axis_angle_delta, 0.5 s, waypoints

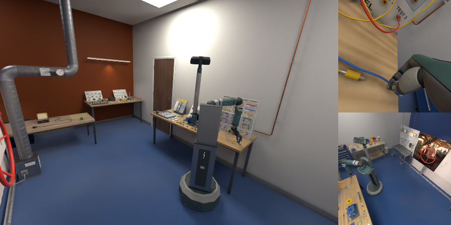R 239 -425 831, -13 -6 -99, 54 -84 -2, 0, tips 15 41 125, 16 57 127, 7 44 66. Base. Camera -1689 20 1711, 92 27 -28, 29 -95 5

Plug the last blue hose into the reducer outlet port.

position: 1.4 3.4 5.7; rotation: -0.05 0.04 1.00 3.7; thumb: 0.1 0.8 -0.3; index: 0.2 -1.2 -0.4; middle: 0.0 0.0 0.0
base: 0.0 0.0 0.0
